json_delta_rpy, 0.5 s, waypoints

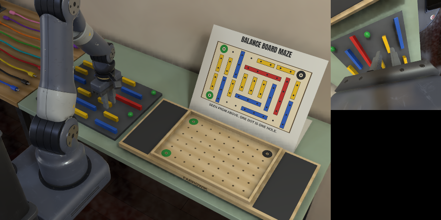R 379 84 89, -1 0 -100, -100 6 1, 26. Base. Camera -458 -754 1130, 60 42 -68, 56 -83 -2

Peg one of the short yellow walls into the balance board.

{"arm": {"position": {"x": -4.9, "y": -2.6, "z": -57.2}, "rotation": {"roll": 0.0, "pitch": 0.0, "yaw": 2.5}}, "base": {"forward": -0.2, "left": -0.1, "turn_left": 0.0}}
